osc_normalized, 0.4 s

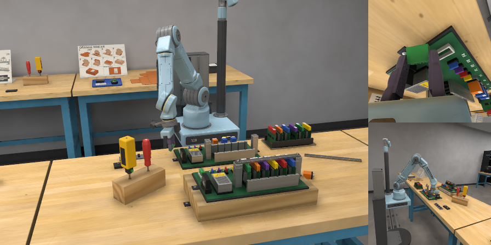R 425 -212 56, 5 10 -99, -87 49 1, 31. Base. Camera 1901 -507 686, -92 22 -33, 24 97 -2

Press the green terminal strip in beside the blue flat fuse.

[-0.070, 0.121, 0.060, 0.478, -0.158, 0.481, 1.00, 0.000, 0.000, 0.000]
